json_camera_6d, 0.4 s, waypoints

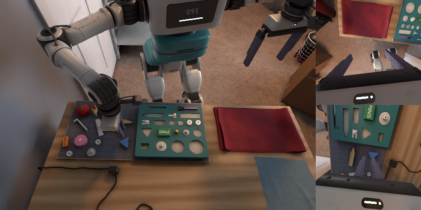R -142 103 685, 1 55 83, -2 83 -55, 22. L 394 -170 660, 0 56 83, -97 19 -13, 128. Camera 702, 0 -56 -83
{"right": {"position": [-0.142, 0.103, 0.685], "rotation": [1.000, 0.006, -0.020, -0.016, 0.832, -0.555], "gripper": 0.022}, "left": {"position": [0.394, -0.170, 0.660], "rotation": [0.230, 0.806, -0.545, -0.973, 0.191, -0.127], "gripper": 0.128}}

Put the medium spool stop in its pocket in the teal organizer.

{"right": {"position": [-0.245, 0.153, 0.669], "rotation": [1.000, 0.008, -0.013, -0.013, 0.829, -0.559], "gripper": 0.022}, "left": {"position": [0.394, -0.170, 0.660], "rotation": [0.230, 0.807, -0.545, -0.973, 0.192, -0.127], "gripper": 0.128}}
